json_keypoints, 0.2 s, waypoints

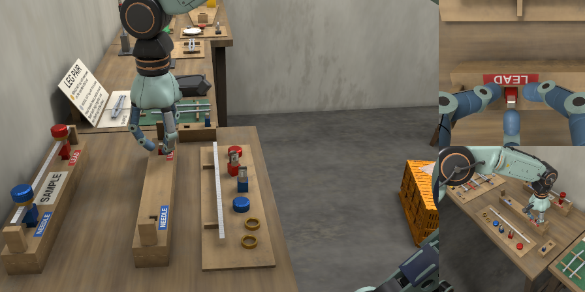R 554 -242 65, 1 1 -100, 68 74 2, 25, tips 0 -21 147, 18 10 146, -18 10 146. Camera 617 491 477, -21 -84 -50, -97 26 -3
{"arm": {"points": [552.3, -243.5, 184.6, 538.2, -258.8, 64.2, 568.9, -225.3, 65.0], "thumb": [0.0, -20.9, 146.9], "index": [18.2, 10.5, 146.4], "middle": [-17.6, 10.0, 146.3]}}

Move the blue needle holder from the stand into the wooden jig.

{"arm": {"points": [544.8, -250.0, 212.2, 530.5, -265.5, 91.8, 561.4, -231.7, 92.5], "index": [17.6, 10.1, 146.7], "middle": [-18.0, 10.1, 146.4]}}
